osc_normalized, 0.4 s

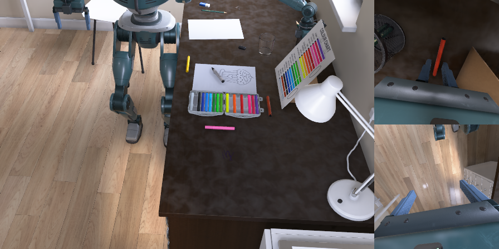R 400 -221 1064, -1 -1 -100, 0 100 -1, 110. L 139 802 811, 17 1 -99, 99 0 17, 27. Base. Camera 1853 335 1937, -72 -4 -70, -6 100 1

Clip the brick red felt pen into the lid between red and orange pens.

[0.000, 0.000, 0.000, 0.000, 0.000, 0.000, -1.00, 0.014, 0.008, -0.032, 0.004, 0.007, -0.001, 0.60, 0.000, 0.000, 0.000]
